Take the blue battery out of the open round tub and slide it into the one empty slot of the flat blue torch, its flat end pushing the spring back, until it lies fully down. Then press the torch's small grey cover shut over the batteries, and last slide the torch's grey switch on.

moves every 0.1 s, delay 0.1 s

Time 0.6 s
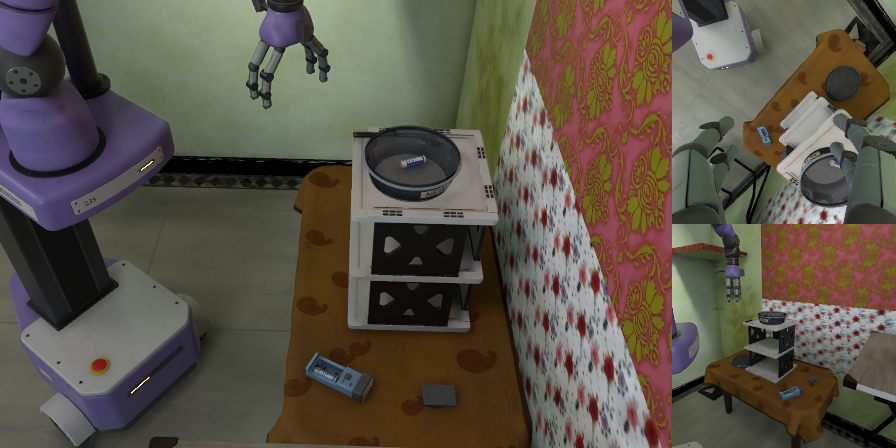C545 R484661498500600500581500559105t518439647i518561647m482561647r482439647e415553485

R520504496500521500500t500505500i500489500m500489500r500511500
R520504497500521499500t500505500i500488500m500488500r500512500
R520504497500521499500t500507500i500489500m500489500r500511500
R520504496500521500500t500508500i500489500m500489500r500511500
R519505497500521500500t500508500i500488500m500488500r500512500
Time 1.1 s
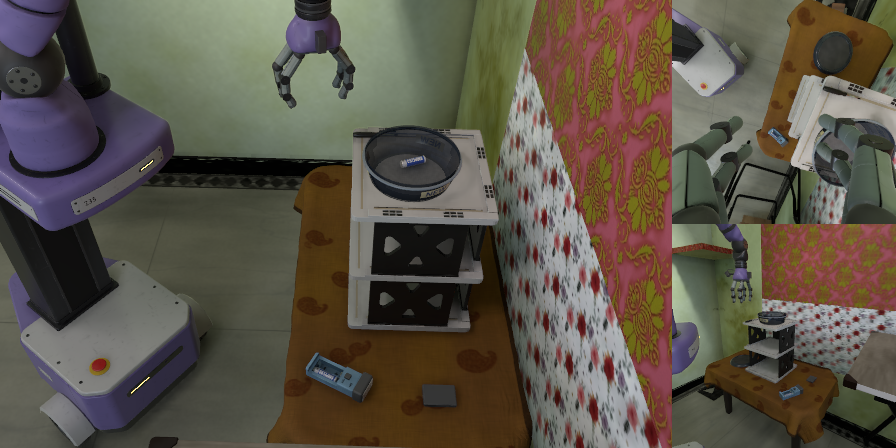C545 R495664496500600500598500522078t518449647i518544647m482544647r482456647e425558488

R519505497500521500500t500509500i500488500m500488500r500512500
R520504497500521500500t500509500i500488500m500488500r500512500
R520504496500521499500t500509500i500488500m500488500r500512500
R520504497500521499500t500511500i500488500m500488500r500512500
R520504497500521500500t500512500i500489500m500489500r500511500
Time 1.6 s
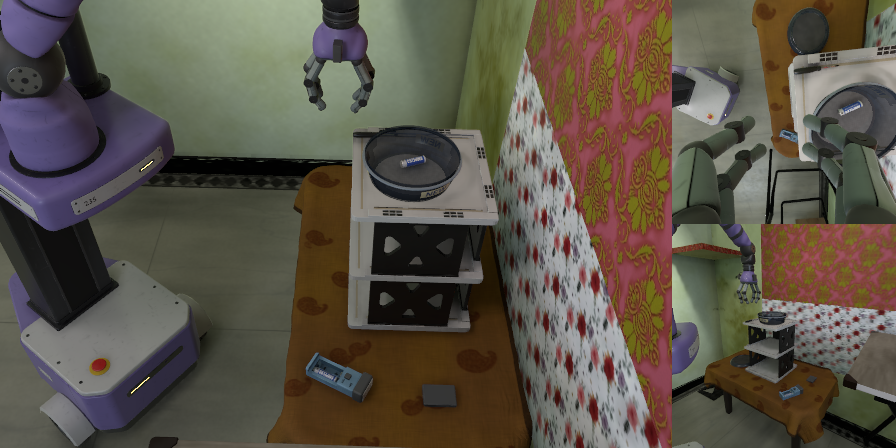C545 R506666494500600500598500481046t518464647i518526647m482526647r482474647e433564490

R520505496500521500500t500512500i500494500m500494500r500506500
R520504496500521500500t500512500i500496500m500496500r500504500
R519504497500521499500t500504499i500492498m500492498r500508498
R519505497500521499500t500513495i500479491m500479491r500521491
R520504497500521500500t500504500i500501500m500501500r500499500e515516508
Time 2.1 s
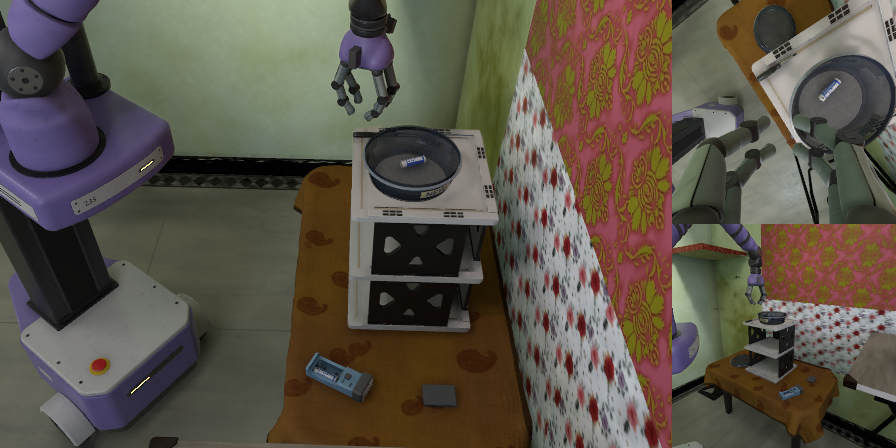C545 R516669492500600500584500446022t518478646i518515646m482515646r482485646e440570493

R520504497500521500500t500507499i500494498m500494498r500506498
R520504497500521500500t500497502i500511504m500511504r500489504
R520504495500521500500
R520505496500521500500
R519504497500521499500t500499501
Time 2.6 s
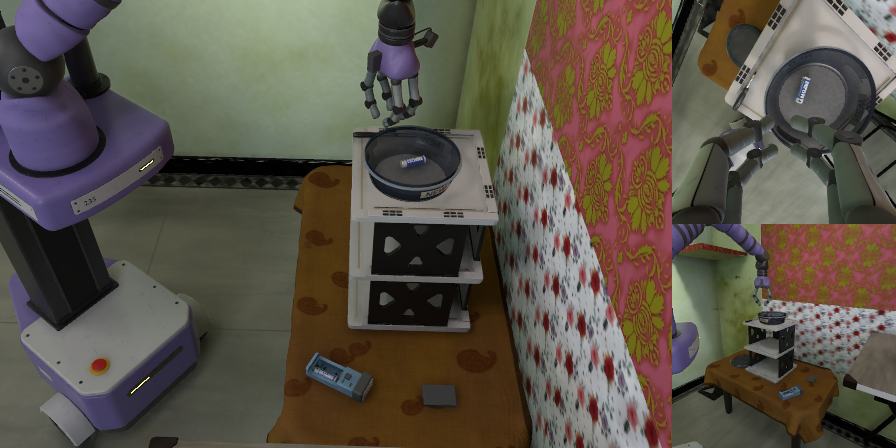C545 R529672490499600500552501415019t518482646i518517646m482517646r482483646e450582495

R519504497500521499500
R515503497500515500500
R506502499500506500500
hold
hold
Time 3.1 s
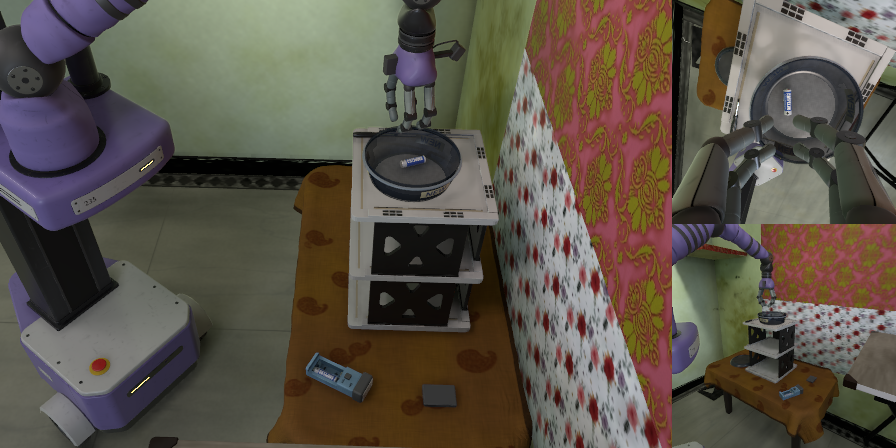C545 R534673489500600500532500405021t518481647i518518646m482518646r482482646e455588495

R501502500
R505514499504499501500
R509528498508499503500
R510536497510499504500
R509534498510499503500
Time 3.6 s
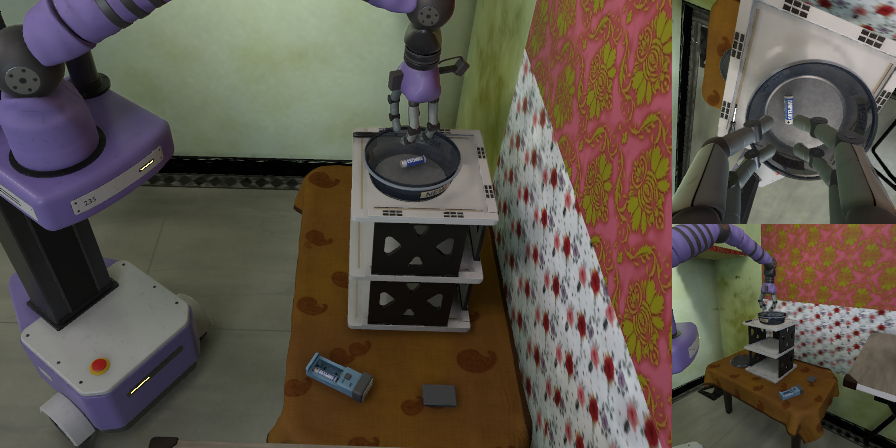C545 R537681489497600508533509406021t518481647i518518646m482518647r482482646e459593492

R507528498507500502500
R504522499504500501500t500503500i500498500m500497500r500503500
R501516500501500500500t500503499i500496499m500496499r500504499
R500512499498500499500t500508497i500490496m500490496r500510496
R500508499492500497500t500502500i500499500m500498500r500502500
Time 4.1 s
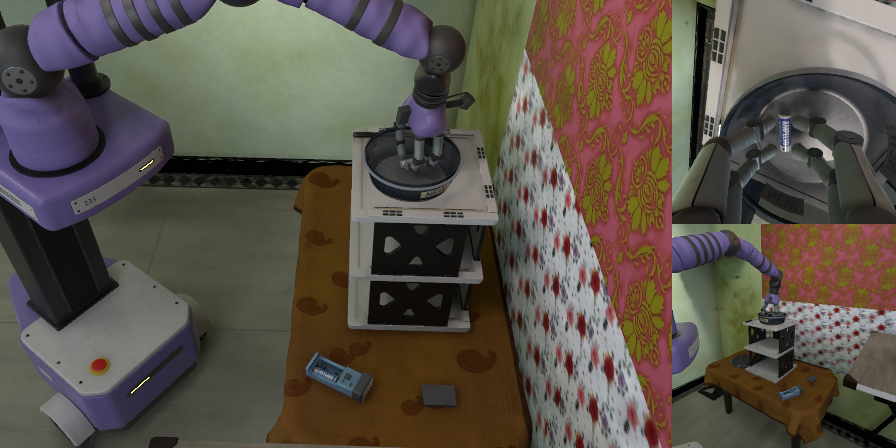C545 R540695488494599516533517407012t518485646i518514645m482514645r482486645e465605486

R501504498489500496500t500505498i500494498m500494498r500506498
R500502499492500497500t500503499i500497499m500496499
Rt500505498i500494498m500493498r500508497
R500501499t500505498i500493497m500492497r500509497
Rt500506498i500491497m500491497r500510497
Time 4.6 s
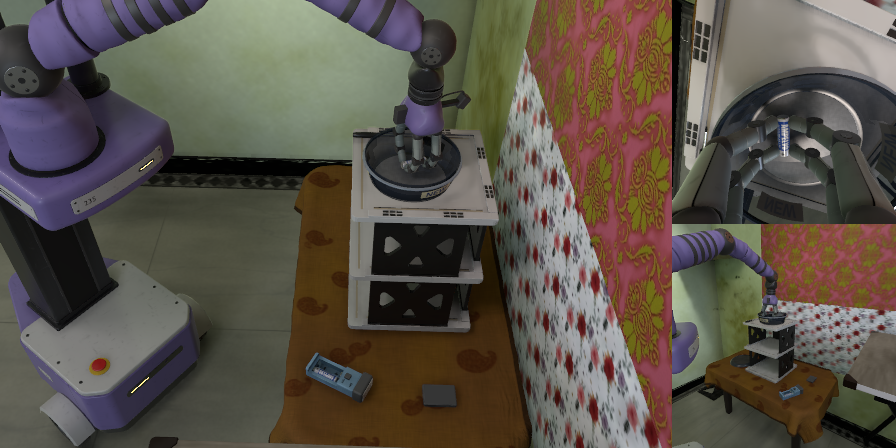C545 R540696488498600505534505406010t518487645i518512645m482512645r482487645e464603492

Rt500507498i500490497m500490496r500511496
Rt500508497i500490496m500489495r500512495
Rt500509497i500489496m500488495r500513495
Ri500488495
hold
hold
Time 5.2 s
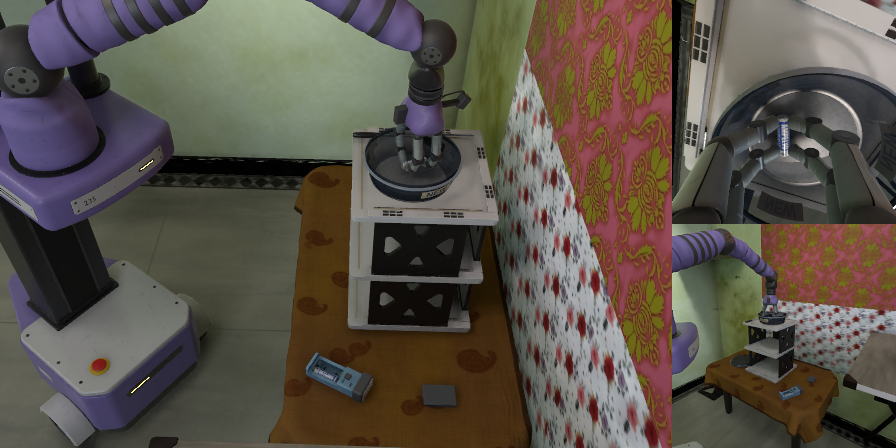C545 R540696488498600505534505406008t518488646i518511645m482512645r482488645e464603492

hold
R500495499
R500487499
R499474500t500506497i500493497m500492497r500509496
R499463499500499500500t500503499i500496499m500495499r500505498
R495461493500495500500t500504499i500495499m500494499r500507498
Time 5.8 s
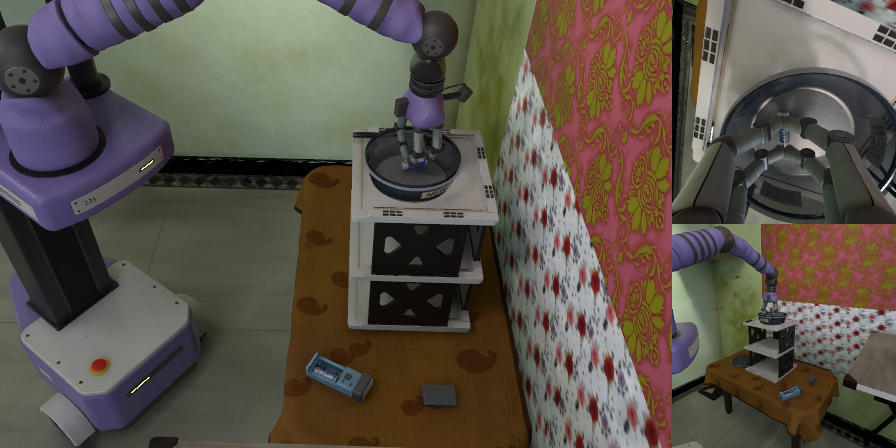C545 R540690487498600505534505406000t518493644i518505642m482506643r482494643e463600491

R491469484500489500500t500499503i500503504m500503504r500498504
R484482473500481499500t500500503i500502504m500501503r500499503e488476490
R478492464500474499500t500501502i500500503m500499502r500501502
R480497467500477500500t500504500i500497500m500496500r500504500
R490499483500488500500t500505498i500493497m500493497r500508497
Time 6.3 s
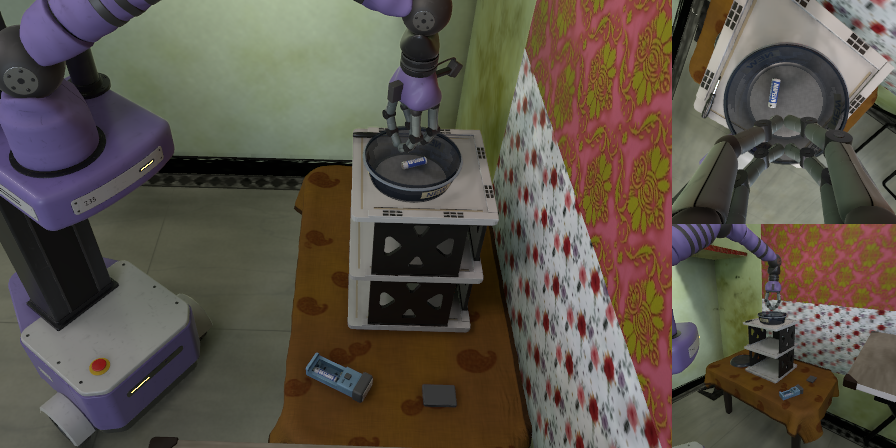C545 R533676476498600504559504419000t518492647i518508647m482507647r482492647e456587486

Rt500511495i500485493m500485493r500515493
R500500501500500500500t500508496i500488495m500489495r500512495
Rt500504499i500495498m500495498r500505498
Rt500503498m500496498
R504501507501505501500t500500498i500498498m500498498r500502498
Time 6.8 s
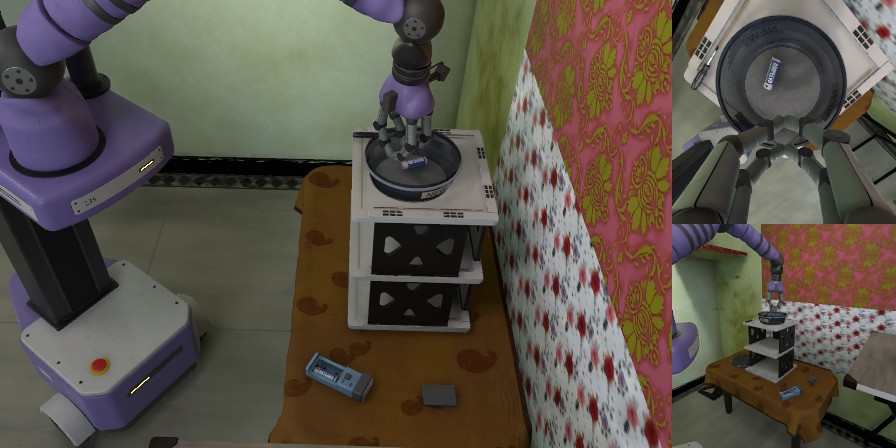C545 R531676472498600504567505426000t518494647i518506647m482506647r482494647e455585484

R510502517503511502500t500494499i500505499m500505499r500495499
R513503522504515503500t500488500i500512500m500511500r500488500
R514504523503516503500t500489501i500512501m500512501r500488501
R514505522503516503500
R513507521504514502500r500496500
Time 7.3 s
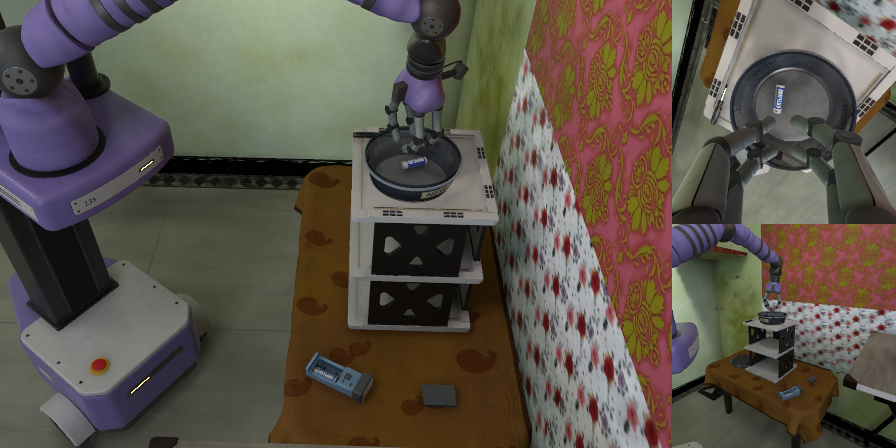C545 R537678483495599511545512411020t518482647i518518647m482518647r482482647e461595486

R509513514503510501500i500501500m500501500r500499500
R505520508502506501500
R502526504501503501500
R500528501500501500500
R500525500
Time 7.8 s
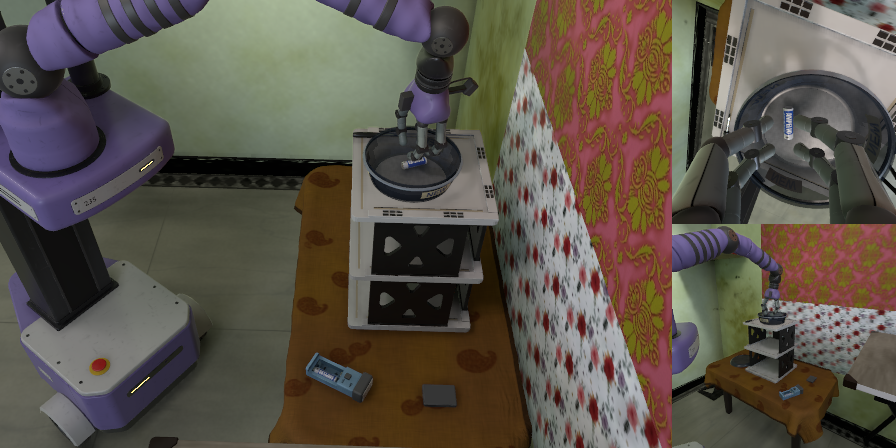C545 R540690488494599514534516407021t518481647i518518647m482519647r482481647e465603487

R500520500t500501500i500499500m500499500r500501500
R500512498495500498500t500503499i500496499m500496499r500504499
R501505496489500496500t500501500i500499500m500499500r500501500
R501502496489500496500
R501503497493500497500
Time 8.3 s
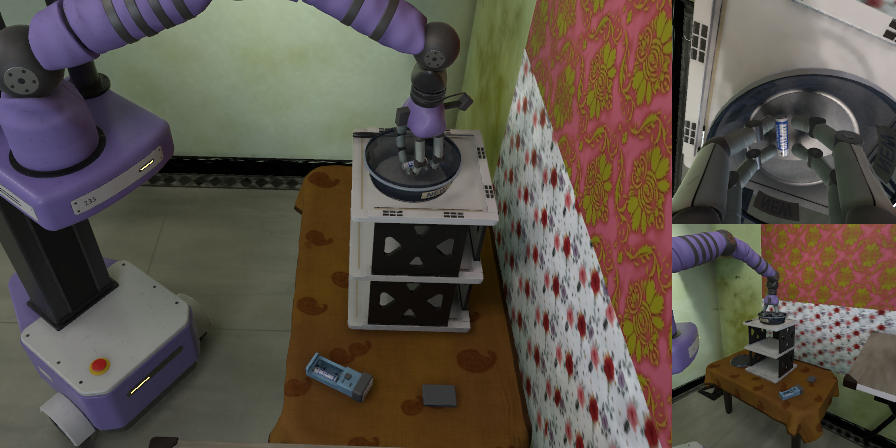C545 R540696487498600505535505406017t518483646i518516646m482516646r482483646e465604490

Rm500501501
Rt500501500
hold
hold
Rr500501500
